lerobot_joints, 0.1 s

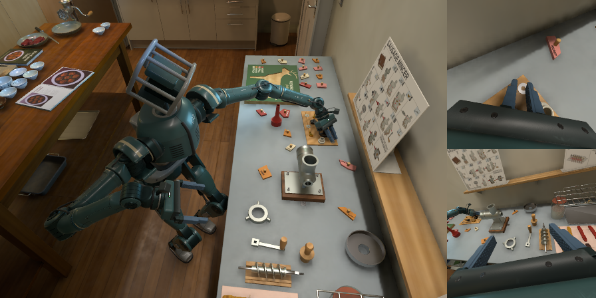R joints 96 86 -63 124 -67 51 -2, 431 -240 371, 66 64 -40, 70 -72 0, 110. L joints 74 66 -96 38 -33 46 -69, 571 625 27, 69 -19 -70, -26 -97 0, 19. Torso joints 344. Base. Camera 806 -557 1118, -45 52 -73, 79 61 -5
{"right_j1.pos": 96.5, "right_j2.pos": 86.1, "right_j3.pos": -63.2, "right_j4.pos": 123.5, "right_j5.pos": -67.5, "right_j6.pos": 50.7, "right_j7.pos": -2.0, "right_grip.pos": 100, "left_j1.pos": 74.5, "left_j2.pos": 66.0, "left_j3.pos": -96.2, "left_j4.pos": 37.7, "left_j5.pos": -33.1, "left_j6.pos": 46.5, "left_j7.pos": -68.8, "left_grip.pos": 17, "t1.pos": 343.8, "forward.pos": 0.0, "left.pos": 0.0, "turn_left.pos": 0.0}

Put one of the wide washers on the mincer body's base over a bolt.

{"right_j1.pos": 96.5, "right_j2.pos": 86.1, "right_j3.pos": -63.2, "right_j4.pos": 123.5, "right_j5.pos": -67.5, "right_j6.pos": 50.7, "right_j7.pos": -2.0, "right_grip.pos": 100, "left_j1.pos": 74.5, "left_j2.pos": 66.0, "left_j3.pos": -96.2, "left_j4.pos": 37.7, "left_j5.pos": -33.1, "left_j6.pos": 46.5, "left_j7.pos": -68.8, "left_grip.pos": 33, "t1.pos": 343.8, "forward.pos": 0.1, "left.pos": -0.1, "turn_left.pos": 0.0}
